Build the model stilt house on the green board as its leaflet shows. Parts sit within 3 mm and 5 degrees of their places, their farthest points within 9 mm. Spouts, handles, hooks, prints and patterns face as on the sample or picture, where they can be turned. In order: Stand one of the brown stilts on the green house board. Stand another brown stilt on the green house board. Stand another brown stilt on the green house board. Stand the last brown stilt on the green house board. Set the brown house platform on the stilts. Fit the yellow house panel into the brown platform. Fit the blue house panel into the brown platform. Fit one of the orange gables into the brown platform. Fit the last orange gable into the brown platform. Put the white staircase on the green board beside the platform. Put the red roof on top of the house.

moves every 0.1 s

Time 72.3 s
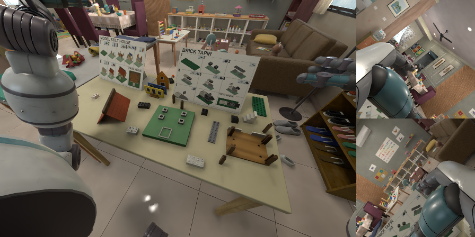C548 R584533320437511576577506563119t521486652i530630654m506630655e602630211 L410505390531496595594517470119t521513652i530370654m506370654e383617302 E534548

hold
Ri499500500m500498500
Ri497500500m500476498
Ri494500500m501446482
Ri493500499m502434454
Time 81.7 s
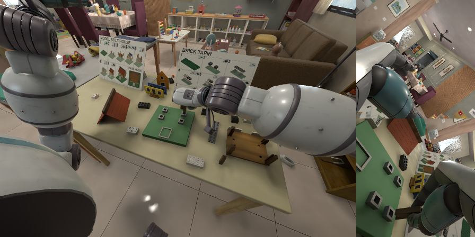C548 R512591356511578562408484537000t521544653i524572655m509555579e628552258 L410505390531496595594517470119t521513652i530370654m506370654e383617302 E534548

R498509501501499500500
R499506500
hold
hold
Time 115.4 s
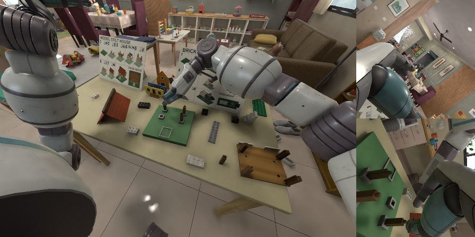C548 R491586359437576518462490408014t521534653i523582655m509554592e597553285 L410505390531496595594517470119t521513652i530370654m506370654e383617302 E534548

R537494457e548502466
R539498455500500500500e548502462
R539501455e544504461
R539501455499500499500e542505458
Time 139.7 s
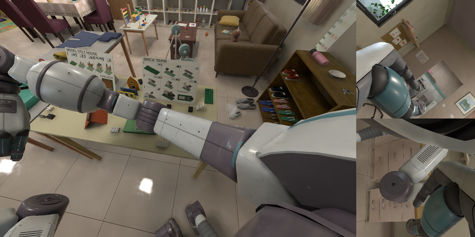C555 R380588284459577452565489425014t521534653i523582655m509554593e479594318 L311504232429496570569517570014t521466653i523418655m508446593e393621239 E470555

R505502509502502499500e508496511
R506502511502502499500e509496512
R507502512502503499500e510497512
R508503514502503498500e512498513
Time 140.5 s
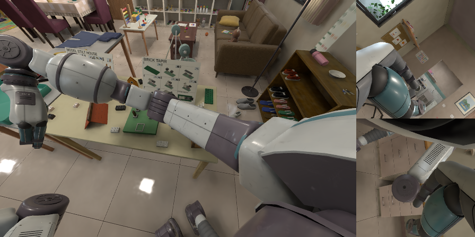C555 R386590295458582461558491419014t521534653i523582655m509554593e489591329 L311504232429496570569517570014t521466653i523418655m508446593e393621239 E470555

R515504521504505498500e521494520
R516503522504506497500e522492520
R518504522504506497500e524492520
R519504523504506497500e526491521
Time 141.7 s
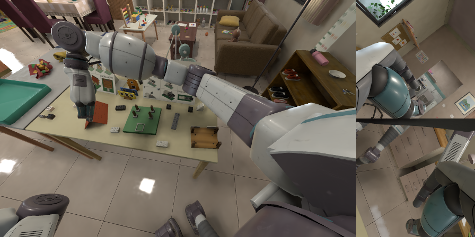C555 R415596326464592488532500405014t521534653i523582655m509554593e526578354 L311505232429496570569517570014t521466653i523418655m508446593e393621239 E470555

R535503524503508495500e541482516
R537504524503509495500e543482514
R538503523503509495500e545481512
R540503521502509495500e546481510
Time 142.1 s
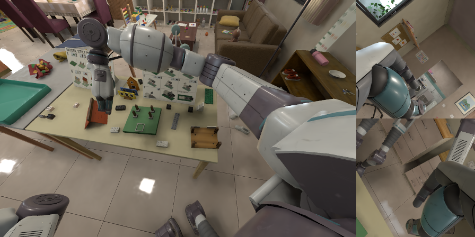C555 R428597335468595496522503402014t521534653i523582655m509554593e543570360 L311504232429496570569517570014t521466653i523418655m508446593e393621239 E470555

R541503520502510495500e547481508
R542502519501510495500e548480506
R543502518501510495500e548480503
R545502516500511495500e549480501
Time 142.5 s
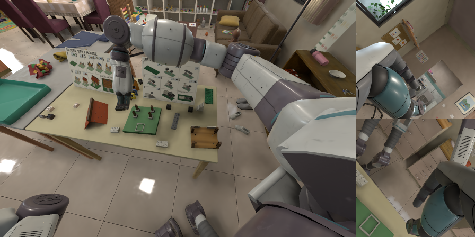C555 R448598344475597503506505400014t521534653i523582655m509554593e563562363 L311504232429496570569517570014t521466653i523418655m508446593e393621239 E470555

R545502514500511496500e550480498
R546502512500511496500e549480496
R546501509499511495500e549481493
R546501507498512495500e549482490
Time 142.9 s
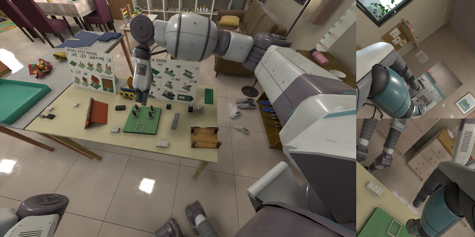C555 R467599349482598507490505401014t521534653i523582655m509554593e584554361 L311504232429496570569517570014t521466653i523418655m508446593e393621239 E470555

R546501505498512496500e550483487
R546501503498512496500e549483485
R546503501498513496500e547484483
R545502500498514496500e547485480
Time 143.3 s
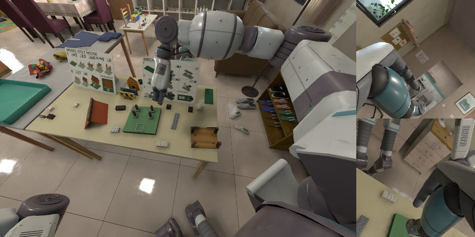C555 R486600351488599507472504404014t521534653i523582655m509554593e604547355 L311504232429496570569517570014t521466653i523418655m508446593e393621239 E470555

R544503499497515495500e546487478
R543503498496515495500e542488477
R543505496496516495500e543488474
R543506495496517495500e541491472
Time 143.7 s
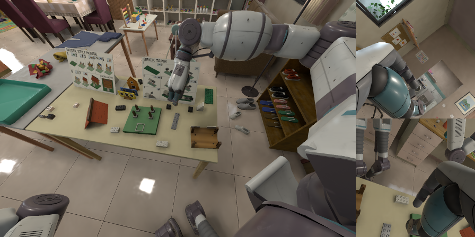C555 R505601349496600504452502412014t521534653i523582655m509554593e622542345 L311505232429496570569517570014t521466653i523418655m508446593e393621239 E470555

R542506494496517494500e539493471
R540507492496517494500e537493470
R538507491495518494500e535494469
R537508490495518494500e533497468
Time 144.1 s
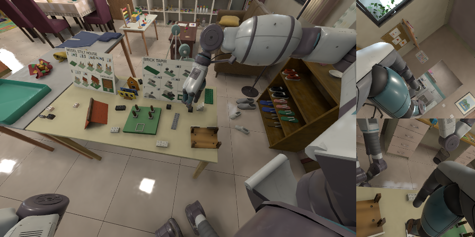C555 R522604346505600498432502427014t521534653i523582655m509554593e638539332 L311505232429496570569517570014t521466653i523418655m508446593e393621239 E470555

R535508490495518495500e532496467
R533507488495517495500
R531506487495517496500
R528506486495516496500
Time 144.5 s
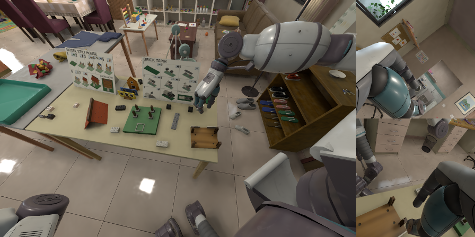C555 R536607341510599489416503446014t521534653i523582655m509554593e651538318 L311504232429496570569517570014t521466653i523418655m508446593e393621239 E470555

R526506485495516496500
R523505485494515497500
R521504485494515498500
R519504485495514498500e517502469 Le500499500
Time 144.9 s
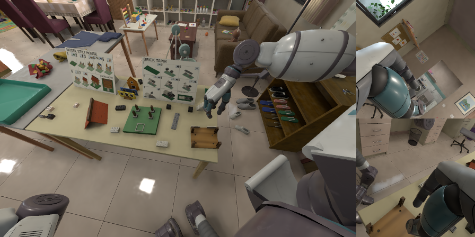C555 R546609334511597479406503466014t521534653i523582655m509554593e660536305 L311504232429496570569517570014t521466653i523418655m508446593e393621239 E470555

R517504485495513498500e516504470
R515504485495512498500e515503471
R513504485495512499500e512502473
R511503487496511499500e511502474
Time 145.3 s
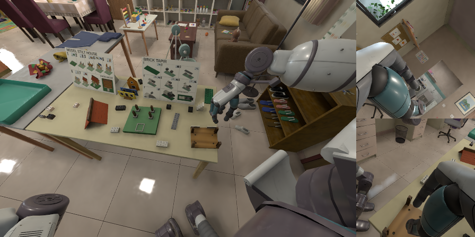C555 R552611328509596472402504481014t521534653i523582655m509554593e666538293 L311504232429496570569517570014t521466653i523418655m508446593e393621239 E470555

R510502488496510499500e510503475
R509502488496509499500
R508502489496509500500
R506501490496508500500
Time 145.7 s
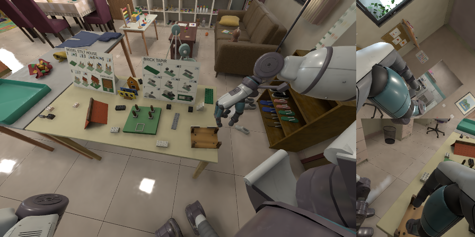C555 R556611322505593465400504497014t521534653i523582655m509554593e669538283 L311504232429496570569517570014t521466653i523418655m508446593e393621239 E470555

R506502490497507500500e504503483
R505501492497506500500
R504501493498505500500
R503501494498505500500
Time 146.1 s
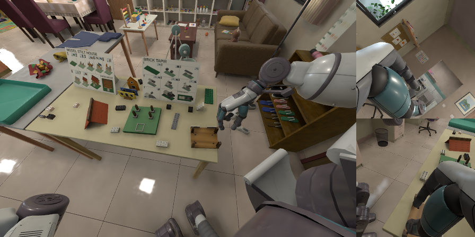C555 R558612318502592460400504506014t521534653i523582655m509554593e671539276 L311504232429496570569517570014t521466653i523418655m508446593e393621239 E470555

R502501495498504500500
R501501496
R501501498499502500500e501504495
R501500499
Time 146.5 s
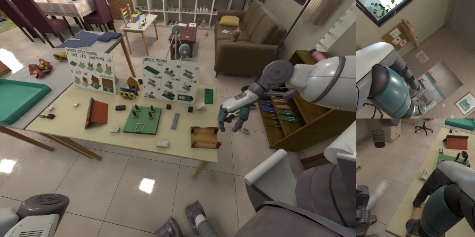C555 R558612316500591459401504510014t521534653i523582655m509554593e672539273 L311505232429496570569517570014t521466653i523418655m508446593e393621239 E470555

hold
hold
hold
L499500505498501500500
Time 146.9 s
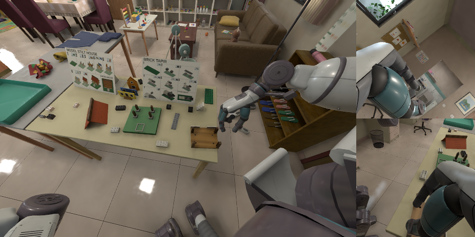C555 R559612316499591459401504511014t521534653i523582655m509554593e672540273 L311505232429497570569517570014t521466653i523418655m508446593e393621239 E470555

L500499512495502501500
L500498522491504502500
L500497531487506504500
L500496539484508505500
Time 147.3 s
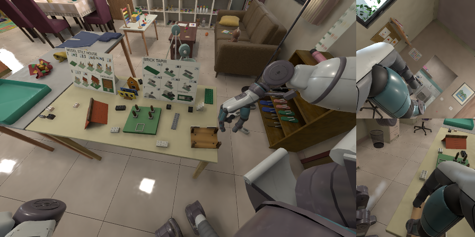C555 R559612316499591459401504511014t521534653i523582655m509554593e672540273 L311504243434504575572530562014t521466653i523418655m508446593e391621236 E470555

L501496542483508505500
L502496543483509505500
L504495543483509506500e482494478
L506495544483510507500
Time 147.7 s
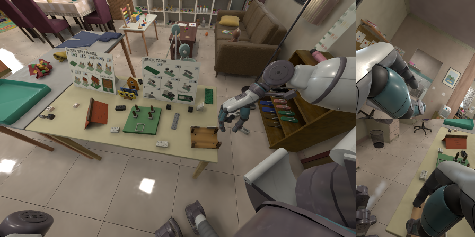C555 R559612316499591458401504511014t521534653i523582655m509554593e672540273 L312503261442519579575549544014t521466653i523418655m508446593e385620228 E470555

L507495544483510507500
L509494543484510508500
L511493543484510509500
L513493544485511509500
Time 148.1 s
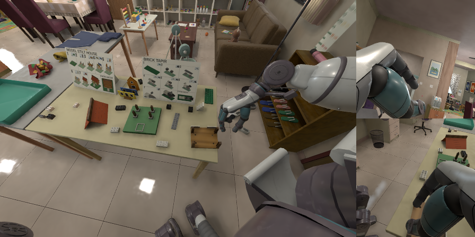C555 R559612316499591459401504511014t521534653i523582655m509554593e672540273 L317501279449531580573565521014t521466653i523418655m508446593e378615221 E470555

L515493543486511509500
L518494543486511510500
L520494542487511511500
L522494541487511512500
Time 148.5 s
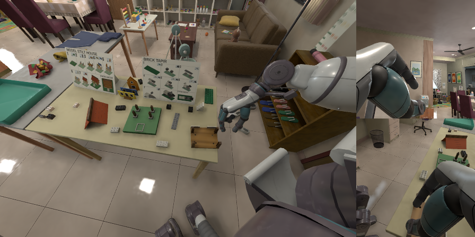C555 R559612316500591458401504511014t521534653i523582655m509554593e672540273 L324499296456540580564577497014t521466653i523418655m508446593e371608218 E470555

L523495541488512512500
L524495540488512513500
L525495539489512513500
L526496538489511513500
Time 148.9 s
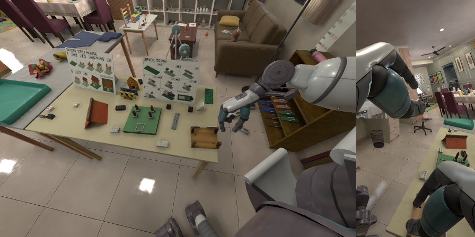C555 R559612316500591459401504511014t521534653i523582655m509554593e672540273 L335497313460547579547584474014t521466653i523418655m508446593e365600216 E470555

L528496538489511513500
L530497537490512513500
L530497536490513513500
L531498535491513514500
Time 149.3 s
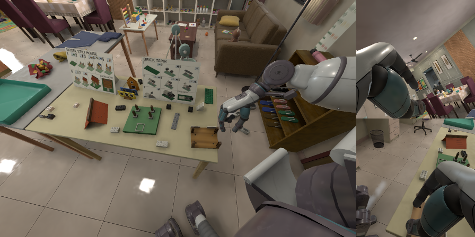C555 R559612316500591458401504511014t521534653i523582655m509554593e672540273 L347497328463552577525586455014t521466653i523418655m508446593e360591218 E470555

L532499534492512514500
L534501533492512514500
L535501532492513514500
L536502531492513514500
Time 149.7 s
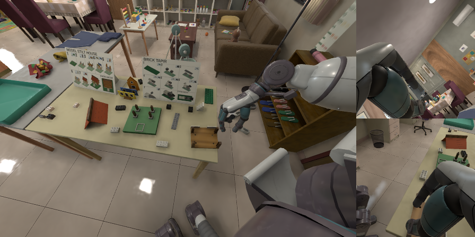C555 R559612316500591458401504511014t521534653i523582655m509554593e672540273 L361497341465554577499582443014t521466653i523418655m508446593e357583221 E470555

L537503530493513514500
L537503529493513515500
L537504528493513515500
L539505527494514514500
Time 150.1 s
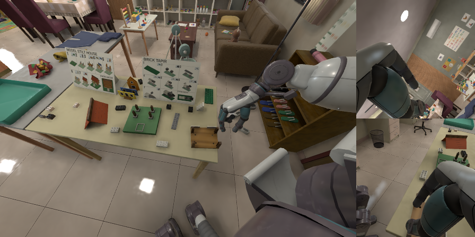C555 R559612316500591458401504511014t521534653i523582655m509554593e672540273 L376499353467554577473573437014t521466653i523418655m508446593e356576227 E470555

L539507526494514514500
L539508524494514514500
L540508523495514514500
L541509522495515514500
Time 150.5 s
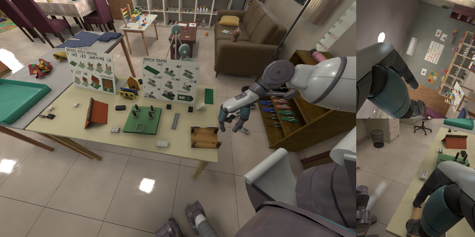C555 R559612316500591459401504511014t521534653i523582655m509554593e672540273 L392503363470554579447559439014t521466653i523418655m508446593e356570235 E470555

L542511521495515514500
L542512520496515513500
L539513518496514512500
L524509511497509508500
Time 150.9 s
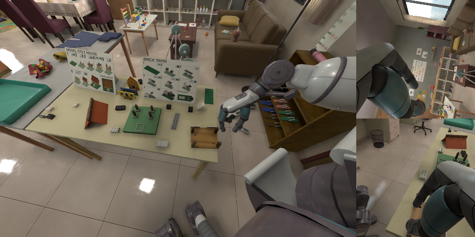C555 R559612316500591458401504511014t521534653i523582655m509554593e672540273 L409508371476554581426544449014t521466653i523418655m508446593e358566243 E470555

L509502503
L500500499
hold
hold
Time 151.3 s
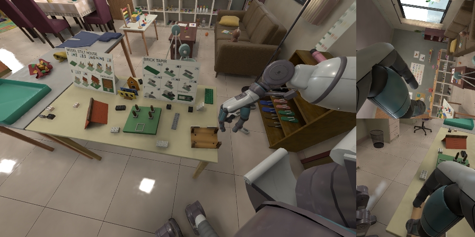C555 R559612316499591459401504511014t521534653i523582655m509554593e672540273 L410508371476554581425543449014t521466653i523418655m508446593e359565244 E470555

hold
hold
L500500501
hold
hold
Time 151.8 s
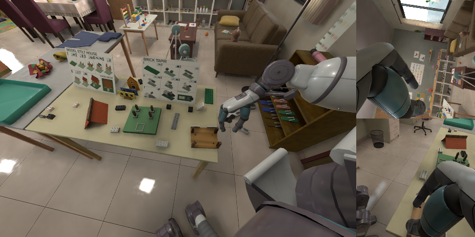C555 R559612316499591459401504511014t521534653i523582655m509554593e672540273 L410508371476554581425543449014t521466653i523418655m508446593e359565244 E470555

hold
L517507506499506505500
L533514512497512511500
L542519515496515513500
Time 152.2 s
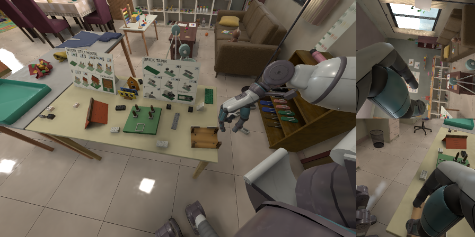C555 R559612316500591459401504511014t521534653i523582655m509554593e672540273 L418512375480554582417534457014t521466653i523418655m508446593e361564248 E470555

L543518514497515513500
L542520512497516513500
L541520510497516512500
L540521509497516511500
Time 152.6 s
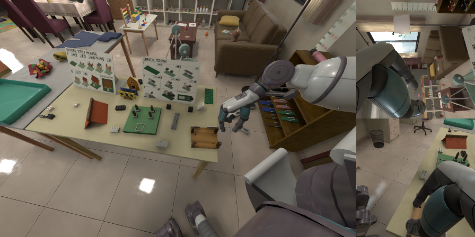C555 R559612316500591459401504511014t521534653i523582655m509554593e672540273 L436520379488554584404517476014t521466653i523418655m508446593e365562256 E470555

L540524508496516511500
L541525506496517511500
L540526504497517511500
L539527503497518510500
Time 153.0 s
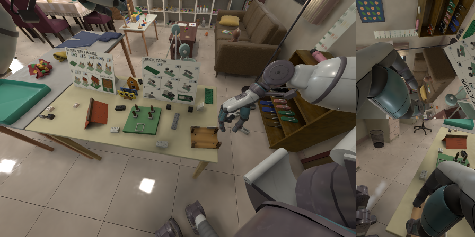C555 R559612316500591458401504511014t521534653i523582655m509554593e672540273 L453531381499556583400500499014t521466653i523418655m508446593e371561265 E470555

L539528501497518509500
L538529499497518509500
L538532498497518509500
L537532496496518508500
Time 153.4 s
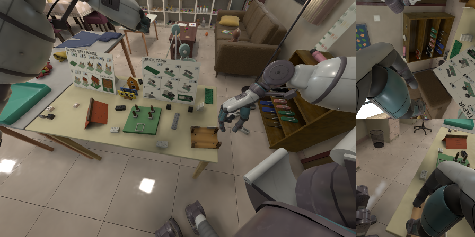C555 R559612316500591459401504511014t521534653i523582655m509554593e672540273 L469543381513560579404488525014t521466653i523418655m508446593e378563273 E470555

L536533495496518507500
L535533493496518507500
L535535492496519506500
L534536490496519506500e519508514
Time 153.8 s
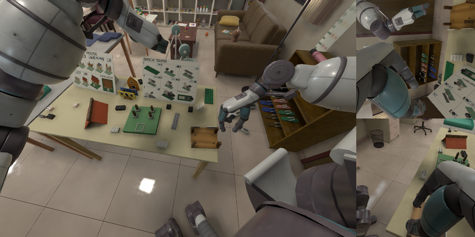C555 R559612316500591459401504511014t521534653i523582655m509554593e672540273 L485558377527565571415481550014t521466653i523418655m508446593e386567279 E470555

L533538488496519505500e518508512
L531537486496519504500
L530539484495519504500
L529541482494519503500
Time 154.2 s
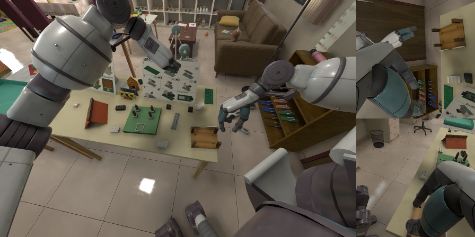C555 R559612316500591459401504511014t521534653i523582655m509554593e672540273 L497572371539570560431479569014t521466653i523418655m508446593e394572284 E470555

L528541481494519502500
L525542479493519501500
L524542476493519500500e519518506
L521543474492519500500e518518503
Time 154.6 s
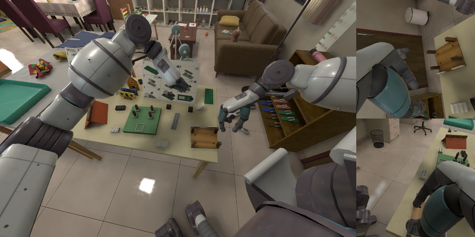C555 R559612316500591459401504511014t521534653i523582655m509554593e672540273 L508589362552575541453485587014t521466653i523418655m508446593e402580286 E470555

R500501500 L520544473492519499500e519520502
R500505500 L518544473492518498500
R500512500 L518546473492517498500
R499521500 L515541477492515499500
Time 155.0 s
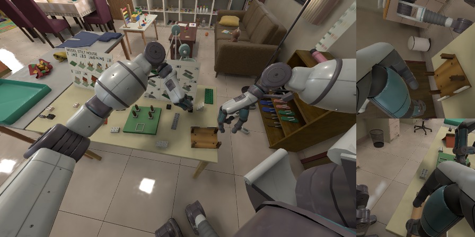C555 R559616316500591458401504511014t521534653i523582655m509554593e672540273 L517610348562577515479497598014t521466653i523418655m508446593e410589286 E470555

R499529500 L513538480493513499500e512507503
R500534500 L511535484495511499500e505498504
R500535500500500501500 L508533488497508500500e505501502
R499534500 L506532490497506500500e509509499
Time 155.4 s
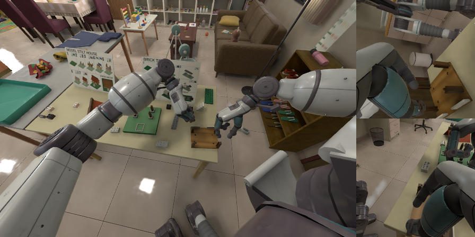C555 R558629316499591458401504511014t521534653i523582655m509554593e670539279 L521624341564577501493504600014t521466653i523418655m508446593e414591287 E470555

R499532500500501500500 L504531493498504500500e509512497
R499525500500501500500 L502524496499503500500e506510497
R500516500 L501517499e503506498
R500508500 L500508500500500500500
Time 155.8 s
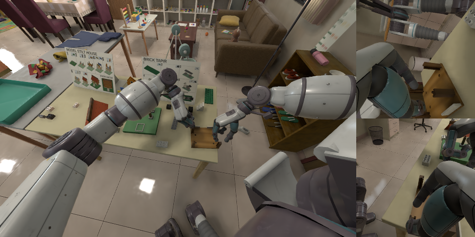C555 R558639316499590457401504511014t521534653i523582655m509554593e669539284 L522633339564577497497506600014t521466653i523418655m508446593e417595286 E470555

R500502500 L500502500
hold
hold
R500502500 L501504499
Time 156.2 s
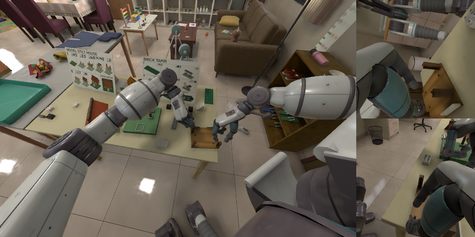C555 R558639316499591458401504511014t521534653i523582655m509554593e669539284 L522634339564576498497506600014t521466653i523418655m508446593e417596286 E470555

R500505499 L502509498
R501510499 L503516497
R501514499499500500500 L503520497
R501517499 L502524497
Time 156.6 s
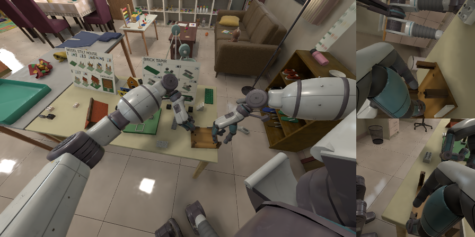C555 R558643316499590457401504511014t521534653i523582655m509554593e668539287 L524640338564576498497506600014t521466653i523418655m508446593e418599285 E470555

R500517500i500499500 L501524498t500497500i500501500e503507496
R500513500t500504500i500496500 L501519499t500493500i500505500
R500507500i500495500 L500512500
R500503500i500495500 L500506500t500494500i500505500
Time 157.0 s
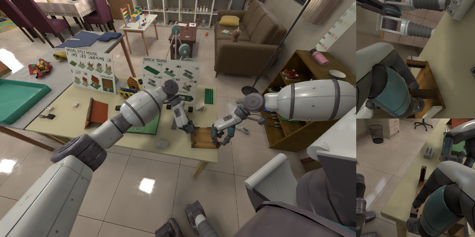C555 R559648316499590457401504511009t521537653i523578655m509554593e667540290 L524648338564576498497506600006t521460653i523422655m508446593e419601283 E470555

R500501500t500503500i501495500 L500502500500500500500t500495500i501505500
Ri501495500 L500500500t500495500i501505500
Rt500503500i501495500 Lt500495500i501505500
Rt500503500i500495500 Lt501495498i501505498m500500499
